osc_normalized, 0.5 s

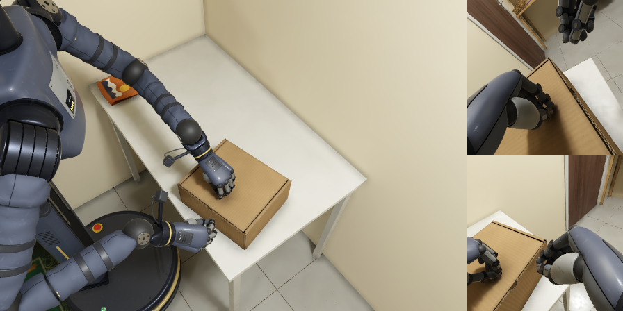R 401 -261 965, 45 54 -71, 76 -65 0, 0, tips 15 43 124, 21 53 126, 4 50 125, -13 51 122, -27 53 109. L 461 -152 919, 7 -12 -99, -50 85 -14, 0, tips 14 -46 123, 22 -55 126, 3 -50 125, -12 -51 121, -28 -53 110. Base. Camera 348 -730 1933, 16 56 -81, 96 -27 0

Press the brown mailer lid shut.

[-0.025, -0.035, 0.017, 0.000, 0.000, 0.000, 0.36, -0.007, -0.195, 0.017, 0.008, 0.153, 0.015, -0.009, 0.170, 0.021, -0.006, 0.165, 0.019, -0.018, 0.157, 0.019, 0.000, 0.000, 0.075, 0.000, 0.000, 0.000, 0.62, -0.006, 0.176, 0.025, 0.005, -0.159, 0.016, -0.005, -0.150, 0.013, -0.006, -0.162, 0.019, -0.013, -0.159, 0.012, 0.000, 0.000, 0.000]
